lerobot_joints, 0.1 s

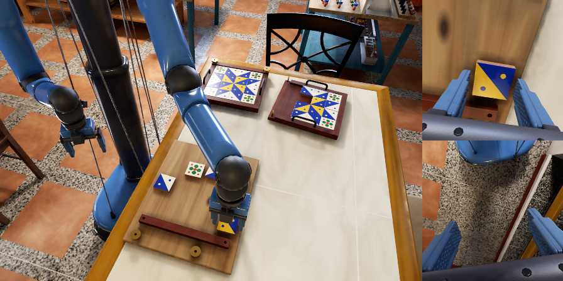R joints -32 -10 125 0 -115 32, 312 -68 1022, 0 0 -100, 0 100 0, 94. L joints 11 48 46 0 -94 -39, 684 330 1055, 0 0 -100, 47 88 0, 61. Torso joints 845. Base. Camera 1034 204 1793, -65 14 -74, 21 98 1
{"right_j1.pos": -32.5, "right_j2.pos": -10.4, "right_j3.pos": 125.3, "right_j4.pos": 0.0, "right_j5.pos": -114.9, "right_j6.pos": 32.4, "right_grip.pos": 100, "left_j1.pos": 10.7, "left_j2.pos": 48.1, "left_j3.pos": 45.7, "left_j4.pos": 0.0, "left_j5.pos": -93.8, "left_j6.pos": -38.6, "left_grip.pos": 65, "t1.pos": 844.8, "forward.pos": 0.0, "left.pos": 0.0, "turn_left.pos": 0.0}

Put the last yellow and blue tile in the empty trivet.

{"right_j1.pos": -32.4, "right_j2.pos": -10.5, "right_j3.pos": 125.3, "right_j4.pos": 0.0, "right_j5.pos": -114.9, "right_j6.pos": 32.4, "right_grip.pos": 100, "left_j1.pos": 10.8, "left_j2.pos": 48.0, "left_j3.pos": 44.4, "left_j4.pos": 0.0, "left_j5.pos": -92.3, "left_j6.pos": -38.6, "left_grip.pos": 65, "t1.pos": 844.8, "forward.pos": 0.0, "left.pos": 0.0, "turn_left.pos": 0.0}
